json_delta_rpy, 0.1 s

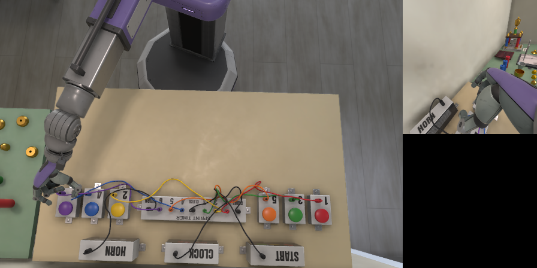R 843 26 257, 49 51 -71, 65 -75 -9, 35, tips 15 10 113, 15 85 113, 6 36 87, -8 31 78, -18 32 70. Base. Camera 711 386 1120, -21 -9 -97, -38 92 0

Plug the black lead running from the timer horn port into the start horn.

{"arm": {"position": {"x": -15.0, "y": -8.0, "z": 3.8}, "rotation": {"roll": 0.1, "pitch": -0.2, "yaw": -0.6}}}
